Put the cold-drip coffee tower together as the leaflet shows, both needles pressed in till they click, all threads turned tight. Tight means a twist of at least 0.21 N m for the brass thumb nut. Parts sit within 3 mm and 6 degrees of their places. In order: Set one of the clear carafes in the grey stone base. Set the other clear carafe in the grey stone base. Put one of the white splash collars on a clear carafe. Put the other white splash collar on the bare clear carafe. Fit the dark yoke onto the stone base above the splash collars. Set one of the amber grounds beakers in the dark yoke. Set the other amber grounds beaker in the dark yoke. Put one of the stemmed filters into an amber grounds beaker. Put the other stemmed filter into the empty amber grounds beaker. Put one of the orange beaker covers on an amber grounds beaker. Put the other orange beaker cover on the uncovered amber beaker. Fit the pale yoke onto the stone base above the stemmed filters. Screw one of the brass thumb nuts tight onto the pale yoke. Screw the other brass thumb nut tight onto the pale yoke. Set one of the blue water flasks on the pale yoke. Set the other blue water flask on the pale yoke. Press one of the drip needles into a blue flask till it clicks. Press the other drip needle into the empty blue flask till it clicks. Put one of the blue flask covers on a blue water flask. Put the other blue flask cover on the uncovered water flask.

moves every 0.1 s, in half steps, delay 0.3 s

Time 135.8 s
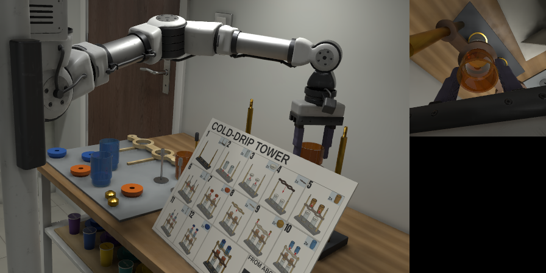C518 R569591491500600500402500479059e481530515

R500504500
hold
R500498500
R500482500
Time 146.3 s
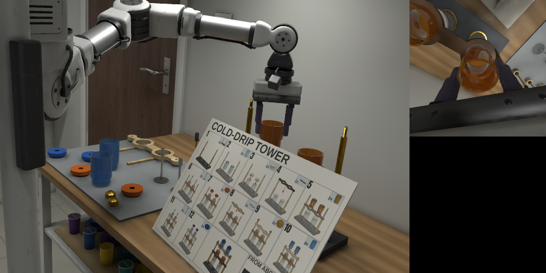C518 R549585514500600500400500506058e458522525

hold
hold
R500500498
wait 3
R500514500
R500528500
R500538500e499524508
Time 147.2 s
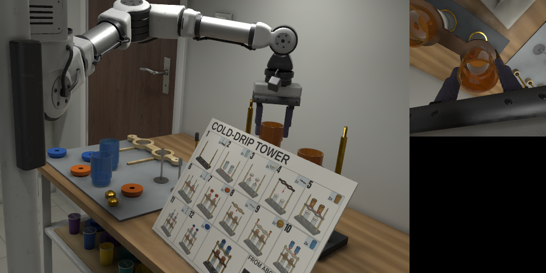C518 R549585513500600500400500506058e458522525

R500536500
R498528500
R500520500500500500517
hold
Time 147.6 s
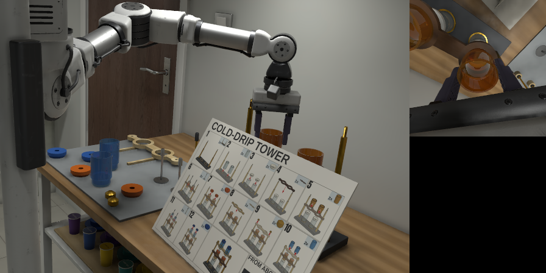C518 R549591513500600500400500506058e459525526

R500504500
hold
hold
hold
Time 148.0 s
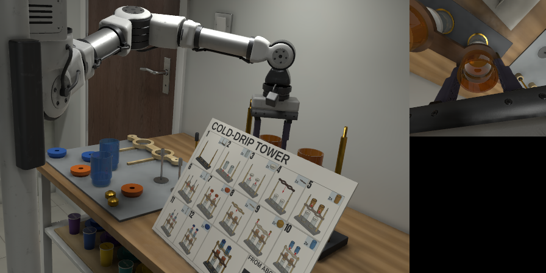C518 R549594513500600500400500506059e459527526

R500496500
R500482500
R500462500
R498436500
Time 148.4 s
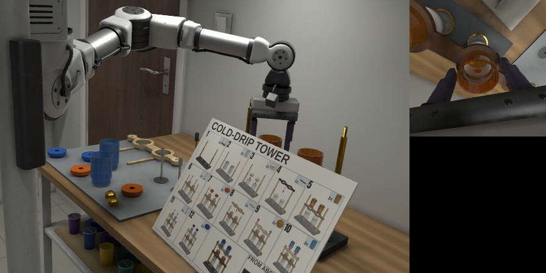C518 R549595513500600500400500506075e459527527

R494422499
R484428498
R470448498
R446474496e450488511
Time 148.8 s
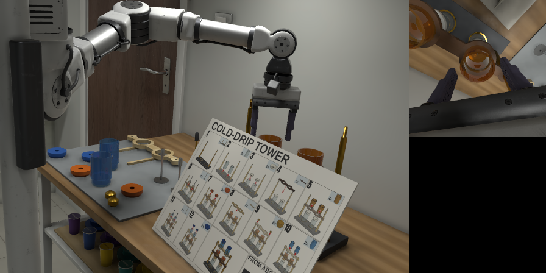C518 R549585513500600500400500506075e458524526

R424492495500500500460e430514524
R403506500500500500460e409520527
R391510510500500502460e396512521
R387514524e389508514
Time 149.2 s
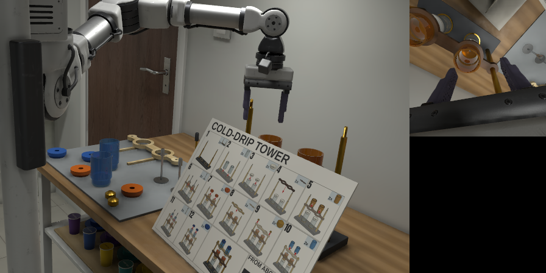C518 R540576513500600500400500506075e452518526

R390514536
R395516551500500500471
R404516565
R419514571
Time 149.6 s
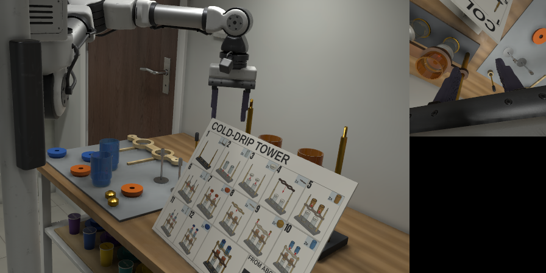C518 R519578516500600500400500506054e431521530

R435516571
R451538560
R465564547
R480584529
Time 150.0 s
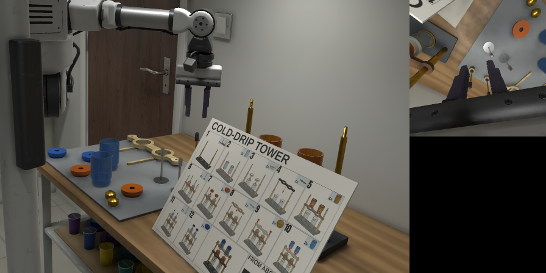C518 R500581529501600500400501506032e410524530

R489590517
R495576505e499544508
R500552502
R500524500
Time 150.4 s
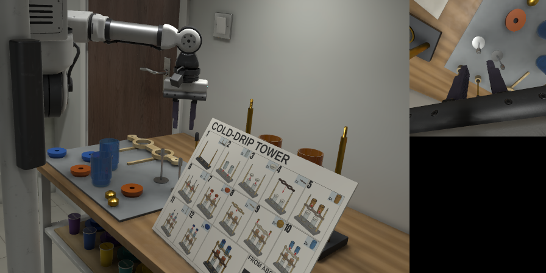C518 R494594538500600500400500506032e403530530

R500508500
hold
hold
R500512500
